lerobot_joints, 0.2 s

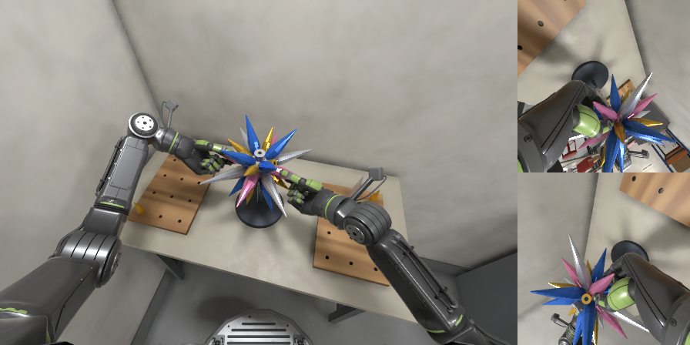R joints 1 29 -25 125 29 -48 151, 453 -67 947, 57 82 9, 39 -17 -90, 13, tips 15 27 124, 15 64 125, 7 45 63, -10 42 56, -22 42 51. L joints 36 18 -15 74 80 -95 94, 513 74 950, -20 -98 5, -14 8 99, 11, tips 16 -29 124, 15 -65 125, 7 -45 62, -10 -43 56, -22 -42 51. Torso joints 455. Base. Head 0 52. Camera 97 0 1417, 61 0 -79, 0 -100 0
{"right_j1.pos": 0.7, "right_j2.pos": 29.0, "right_j3.pos": -24.6, "right_j4.pos": 125.3, "right_j5.pos": 29.1, "right_j6.pos": -48.3, "right_j7.pos": 150.9, "right_grip.pos": 13, "right_thumb_x.pos": 15.2, "right_thumb_y.pos": 26.7, "right_thumb_z.pos": 124.4, "right_index_x.pos": 15.0, "right_index_y.pos": 64.2, "right_index_z.pos": 125.3, "right_middle_x.pos": 6.8, "right_middle_y.pos": 44.6, "right_middle_z.pos": 62.8, "right_ring_x.pos": -9.7, "right_ring_y.pos": 42.0, "right_ring_z.pos": 56.2, "right_little_x.pos": -21.8, "right_little_y.pos": 42.2, "right_little_z.pos": 50.7, "left_j1.pos": 36.4, "left_j2.pos": 18.0, "left_j3.pos": -14.9, "left_j4.pos": 73.7, "left_j5.pos": 80.5, "left_j6.pos": -95.4, "left_j7.pos": 94.4, "left_grip.pos": 12, "left_thumb_x.pos": 15.8, "left_thumb_y.pos": -29.2, "left_thumb_z.pos": 124.2, "left_index_x.pos": 15.4, "left_index_y.pos": -65.1, "left_index_z.pos": 125.2, "left_middle_x.pos": 6.8, "left_middle_y.pos": -45.3, "left_middle_z.pos": 62.4, "left_ring_x.pos": -10.4, "left_ring_y.pos": -43.2, "left_ring_z.pos": 56.0, "left_little_x.pos": -21.9, "left_little_y.pos": -41.6, "left_little_z.pos": 50.8, "t1.pos": 455.0, "forward.pos": 0.0, "left.pos": 0.0, "turn_left.pos": 0.0, "pan.pos": 0.0, "tilt.pos": 52.0}

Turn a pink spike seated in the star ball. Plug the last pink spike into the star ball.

{"right_j1.pos": 0.7, "right_j2.pos": 28.9, "right_j3.pos": -24.6, "right_j4.pos": 125.2, "right_j5.pos": 29.1, "right_j6.pos": -48.3, "right_j7.pos": 150.9, "right_grip.pos": 0, "right_thumb_x.pos": 16.2, "right_thumb_y.pos": 39.5, "right_thumb_z.pos": 121.4, "right_index_x.pos": 17.5, "right_index_y.pos": 52.8, "right_index_z.pos": 122.0, "right_middle_x.pos": 6.8, "right_middle_y.pos": 44.6, "right_middle_z.pos": 62.7, "right_ring_x.pos": -9.9, "right_ring_y.pos": 42.2, "right_ring_z.pos": 56.1, "right_little_x.pos": -21.1, "right_little_y.pos": 41.4, "right_little_z.pos": 51.3, "left_j1.pos": 36.1, "left_j2.pos": 17.6, "left_j3.pos": -15.1, "left_j4.pos": 74.2, "left_j5.pos": 80.2, "left_j6.pos": -95.1, "left_j7.pos": 94.9, "left_grip.pos": 0, "left_thumb_x.pos": 17.1, "left_thumb_y.pos": -42.0, "left_thumb_z.pos": 120.5, "left_index_x.pos": 17.0, "left_index_y.pos": -53.1, "left_index_z.pos": 122.1, "left_middle_x.pos": 6.8, "left_middle_y.pos": -44.6, "left_middle_z.pos": 63.0, "left_ring_x.pos": -10.8, "left_ring_y.pos": -42.8, "left_ring_z.pos": 55.6, "left_little_x.pos": -21.5, "left_little_y.pos": -41.6, "left_little_z.pos": 50.7, "t1.pos": 455.0, "forward.pos": 0.0, "left.pos": 0.1, "turn_left.pos": 0.0, "pan.pos": 0.0, "tilt.pos": 52.1}
